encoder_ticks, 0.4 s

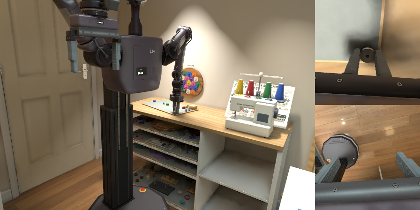R joints -2 143 5 96 -84 53 103, 399 -432 1201, 0 0 -100, 0 -100 0, 110. L joints 26 125 -132 113 9 8 -32, -82 530 794, 0 0 -100, 98 -18 0, 27. Torso joints 716. Base. Camera 905 -739 1251, -66 71 -25, 73 69 3
2020,3680,2109,3138,1097,2653,3219,110,2349,3467,546,3331,2154,2140,1690,27,716,0,0,2048

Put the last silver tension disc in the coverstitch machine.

2020,3681,2109,3138,1097,2653,3219,110,2218,3618,719,3416,2088,2226,1720,23,716,0,0,2048
